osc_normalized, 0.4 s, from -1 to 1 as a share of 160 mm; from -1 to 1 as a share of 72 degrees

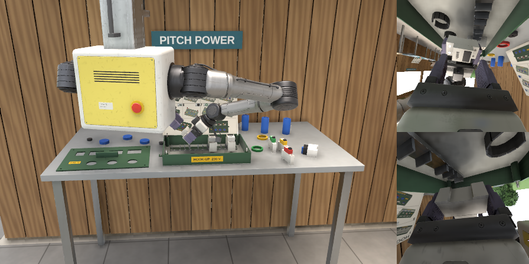R 339 -153 92, 0 70 -71, -100 0 0, 80. L 340 -93 150, 0 -71 -71, 100 0 0, 60. Base. Camera -1077 -449 614, 93 17 -33, 18 -98 0

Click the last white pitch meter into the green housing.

[0.002, 0.005, -0.002, 0.000, 0.000, 0.000, -0.49, -0.003, -0.005, -0.006, 0.000, 0.000, 0.000, -0.27, 0.000, 0.000, 0.000]
